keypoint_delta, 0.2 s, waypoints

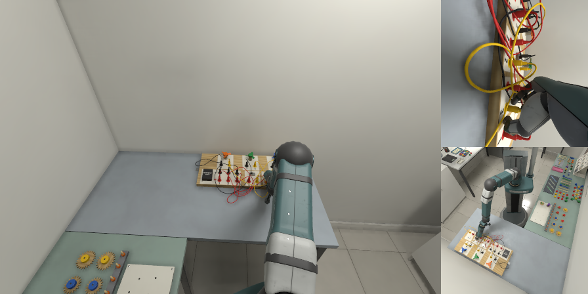R 299 838 739, 61 70 37, -46 -7 88, 16, tips 15 26 120, 17 71 124, 7 43 69. Base. Camera 873, 0 63 77, 100 0 0

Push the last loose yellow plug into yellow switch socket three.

R500500499521503460479497540t500468503i497534499m500501505 B500500500
